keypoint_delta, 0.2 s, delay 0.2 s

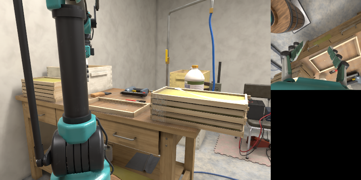R -256 116 922, 0 100 0, -31 0 95, 90. Camera 356, 0 19 98, 100 1 0

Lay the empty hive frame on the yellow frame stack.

R526538585470502514530500490
